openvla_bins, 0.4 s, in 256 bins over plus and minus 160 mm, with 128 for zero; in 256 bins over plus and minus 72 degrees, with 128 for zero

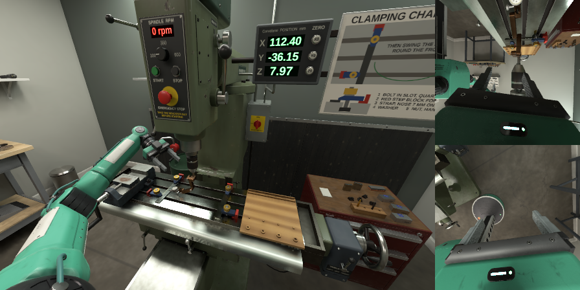R 538 167 42, 0 91 41, 85 22 -48, 110. L -207 82 714, 77 61 -21, 55 -46 70, 69. Base. Head 32 24. Camera 551, 0 -91 -41

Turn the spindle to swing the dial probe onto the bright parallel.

128 128 128 128 128 128 255 153 109 123 103 138 101 176 128 128 128 128 128
